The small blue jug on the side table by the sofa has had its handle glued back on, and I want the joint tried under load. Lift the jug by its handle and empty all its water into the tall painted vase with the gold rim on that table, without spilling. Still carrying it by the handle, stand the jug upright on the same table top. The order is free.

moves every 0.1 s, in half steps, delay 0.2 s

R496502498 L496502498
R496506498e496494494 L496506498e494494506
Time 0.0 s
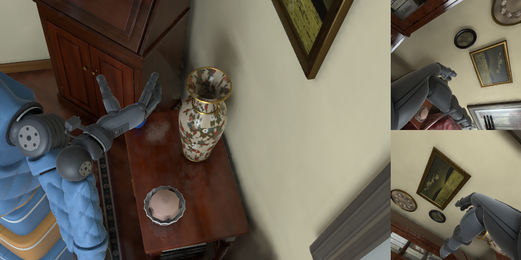C557 R478701406494495600600501506096t517487622i529606624m506607625r482607621e460777329 L412708515563485423424464445096t517513622i529394624m506393625r482393621e330780536

R498518500e481504485 L496518500e481500511
R498534500e473518483 L496534500e475512513
R496546498e471532486 L496548500e473522511
R496552498e473538491 L498554500e472528509
R498548500e484534493 L498548498e482528509
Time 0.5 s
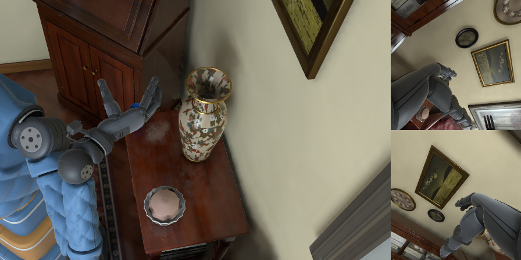C557 R478706406494495600600501506096t517487622i529606624m506607625r482607621e455780327 L412713515563485423424464445096t517513622i529394624m506393625r482393621e326782537

R498542498e494528494 L496540498e491526511
R498544498e494532496 L498542498e491526511
R498542498e496530496 L498540498e493526510
R496544498e494532498 L496542498e491528511
R496542496e494530498 L496542498e491526511
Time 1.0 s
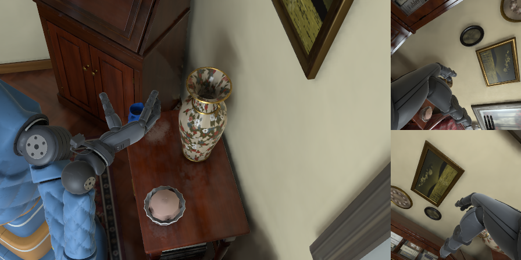C557 R478718406494495600600501506096t517487622i529606624m506607625r482607621e450792325 L412726515563485424424464445096t517513622i529394623m506393625r482393621e320791539

R496532496e500520496 L496532498e495518512
Re504504494 Le497504512
L496504498
L496500496
R496504496
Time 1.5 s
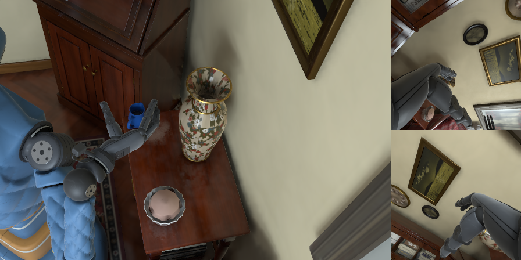C557 R478725406494495600600501506096t517487622i529606624m506607625r482607621e448801325 L412733515563485424424464445096t517513622i529394623m506393625r482393621e318798542

hold
R498504500t500501501i500499501m500498500r500498500
R498514506496496508500t500507502i499493501m500493500r501493500e516490501
R499526514491492519500t500511501i499489501m500488500r501488500e530486504
R499536526486488533500t500514501i499486500m500488500r501489500e530468498
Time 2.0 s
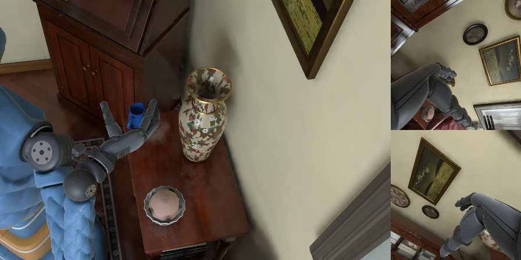C557 R478726406494495600600502506096t517489622i529604624m506606625r482605621e448801325 L411733515563485423424464445096t517513622i529394623m506393625r482393621e318797542

R502542536480486543500t500512500i499488500m500488500r501489500e524448491
R500546538477486549500t500512500i499488500m500488500r501488500
R496546536475486549500t500513500i499487500m500488500r501488500
R492548534473486550500t500513500i499488500m500488500r501488500
R490550531471488550500t500511500i499488500m500488500r501488500
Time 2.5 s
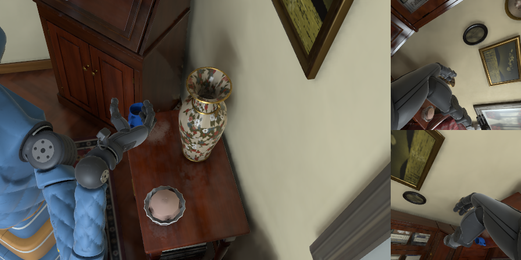C557 R478736415482507598591539514060t517508624i527584625m506586625r484586621e453792324 L412733515563485423424464445096t517513622i529394623m506393625r482393621e318797542

R487548527471488548500t500509500i500495500m500489500r501489500
R485548525471490548500t500503500i500495500m500495500r500495500
R483548521469492548500t500502500m500497500r500497500
R479546519466490546500i500499500
R479544517466490546500t500508498i500496499m500496499
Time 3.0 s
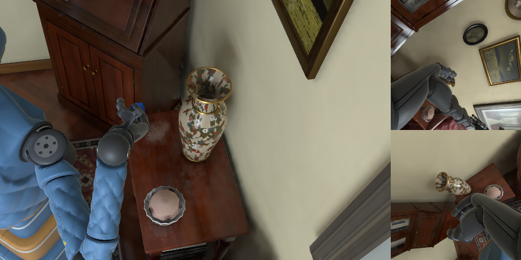C557 R475750423464521591561579506033t517522624i526570625m506571625r485571621e460777324 L412733515563485423424464445096t517513622i529394623m506393625r482393621e318797542

R477544515466492546500t500501500i500499500m500499500
R475540513466492544500t500505499i500497499m500498499e539458526
R475538511466492544500t500498500i500502500m500501500
R474536509466492546500t500499500
R472534509464492546500i500502501
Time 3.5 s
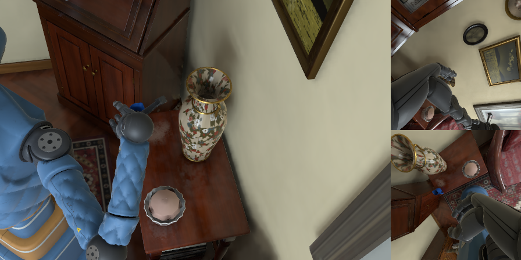C557 R469761427446529579523596481025t517526623i525567624m506568624r485570621e469766329 L412733515563485423424464445096t517513622i529394623m506393625r482393621e318797542

R473530511464494544500
R475528511466494544500
R475528511466494546500
R473526513466496546500
R475524515466496546500
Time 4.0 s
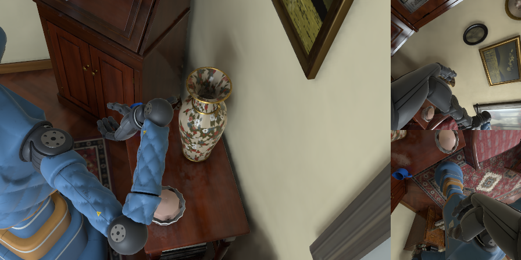C557 R462769430429525566484585451028t517525623i526569625m506569624r485570621e481761339 L412733515563485424424464445096t517513622i529394623m506393625r482393621e318797542

R477522515466496546500
R477522517466498546500
R479522519466500546500
R481520521466502546500
R481518521466502546500
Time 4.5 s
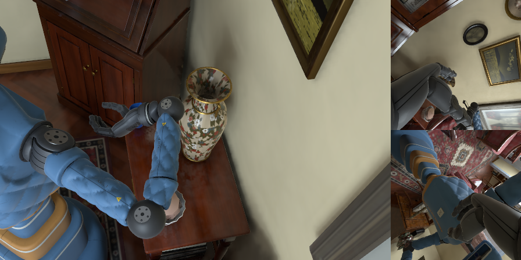C557 R455775434419511558455551427028t517525623i526569625m506569624r485570621e491764349 L412733515563485423424464445096t517513622i529394623m506393625r482393621e318797542

R483520523466502546500
R487522525466502546500
R489522527466504546500
R491522527466504544500
R491526527464504544500
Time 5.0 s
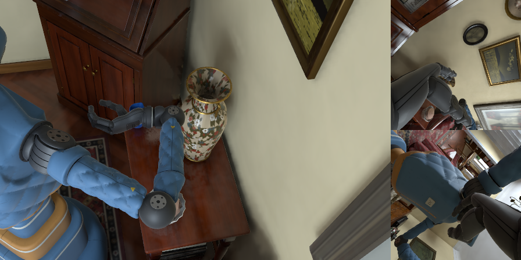C557 R452779441419494558441502419028t517525623i526569625m506569624r485570621e497771358 L412733515563485423424464445096t517513622i529394623m506393625r482393621e318797542

R494528528464504544500
R496530530464504544500
R498532532464504544500
R500536530464504546500
R502538530466504546500
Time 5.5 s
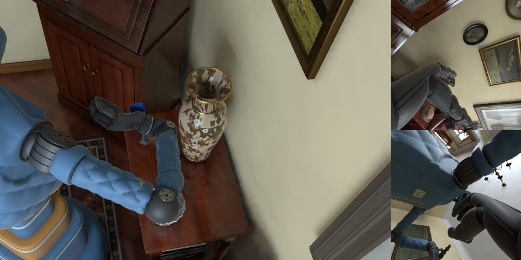C557 R451786450427482566449451429028t517525623i526569625m506569624r485570621e500780365 L412733515563485423424464445096t517513622i529394623m506393625r482393621e318797542

R502542530466504544500
R502546530466504544500
R502548530466504546500e497538520
R504552530467502548500
R506556530469502548500
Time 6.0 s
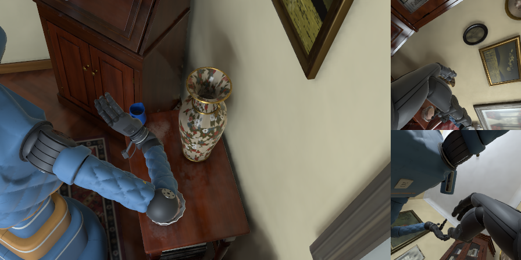C557 R452796459439475575477415453028t517525623i526569625m506569624r485570621e500792371 L412733515563485423424464445096t517513622i529394623m506393625r482393621e318797542

R504558528469504548500
R504562528471504548500
R506564528473504550500
R505566526475504551500
R505568526477506553500
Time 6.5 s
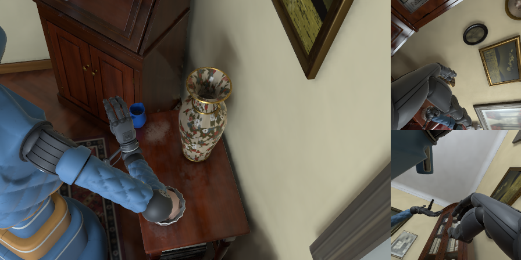C557 R455812467453473584519404480028t517525623i526569625m506569624r485570621e497806376 L411733515563485423424464445096t517513622i529394623m506393625r482393621e318797542

R507570526481508553500
R507572526485510553500e467554524
R507574526487512555500
R507574528487514555500
R505576526491516555500
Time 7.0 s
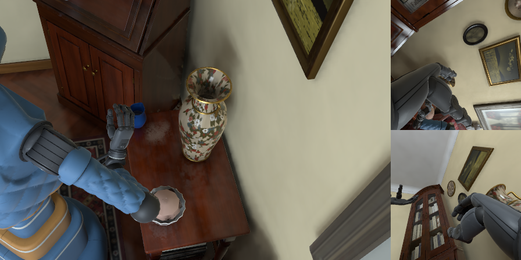C557 R458831475473470591564423494028t517525623i526569625m506569624r485570621e488822382 L411733515563485423424464445096t517513622i529394623m506393625r482393621e318797542

R503576524493518554500
R501578524495520554500
R497578524495522552500e440548531
R491580523495524552500e436544534
R487580521497526552500
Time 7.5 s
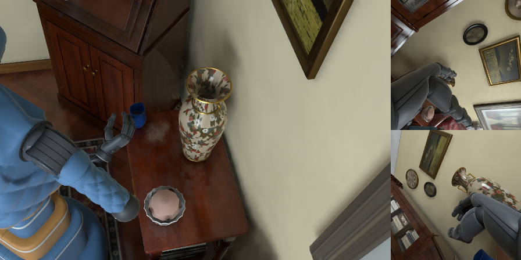C557 R460851482504470595592465485028t517525623i526569625m506569624r485570621e473838388 L411733515563485423424464445096t517513622i529394623m506393625r482393621e318797542

R479578519497528550500
R471576518495528550500
R461576518495528550500
R453574517493530548500e414520543
R453560513492526540500
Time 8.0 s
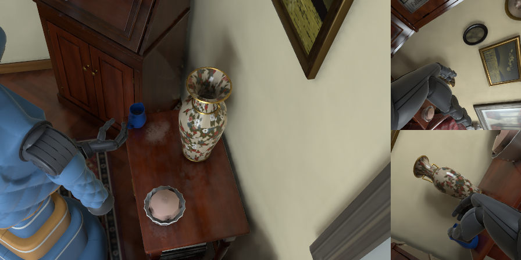C557 R456873488540483590592510462028t517525623i526569625m506569624r485570621e451849397 L411733515563485423424464445096t517513622i529394623m506393625r482393621e318797542

R458544506494518530500
R476526501497510518500
R492510500
hold
hold
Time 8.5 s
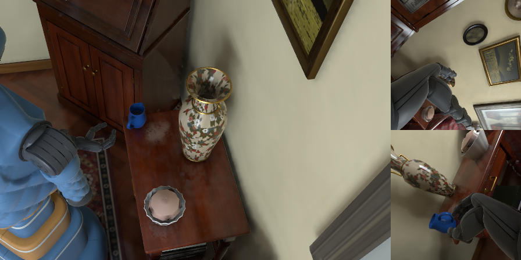C557 R447885490557501582577532445028t517525623i526569625m506569624r485570621e433853406 L411733515563485423424464445096t517513622i529394623m506393625r482393621e318797542

R504502504498498500500
R511504511494498500500
R521508521490498503500
R530512530486496505500
R534512534486496505500
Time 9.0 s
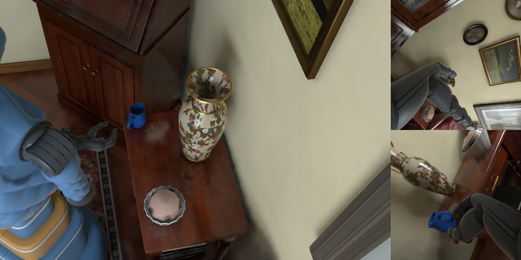C557 R449886492557504582578531445028t517525623i526569625m506569624r485570621e434853406 L411733515563485423424464445096t517513622i529394623m506393625r482393621e318797542

R534512530486496503500e523494523
R529508522
R529506512496498502500
R526502503
R524500495500498500500
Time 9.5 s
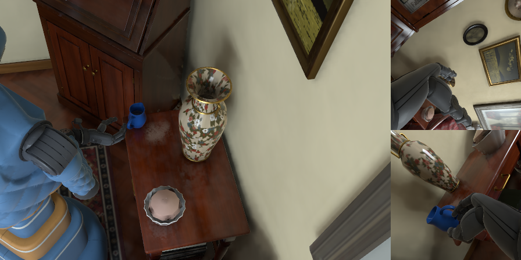C557 R457889500554514583579527444028t517525623i526569625m506569624r485570621e438851411 L411733515563485423424464445096t517513622i529394623m506393625r482393621e318797542

R523502489500496500500
R523504487
R523502489500496500500
R523502489500494500500
R525502489500494500500
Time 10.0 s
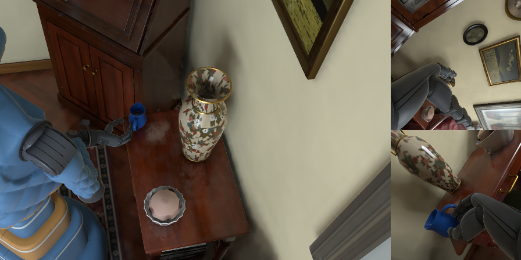C557 R464889499552515584580527446028t517525623i525569625m506569624r485570621e443851408 L411733515563485423424464445096t517513622i529394623m506393625r482393621e318797542

R526502491500494500500
R526500493502494500500e531492488
R526500495502494500500
R526502497500494500500
R520502495500494500500
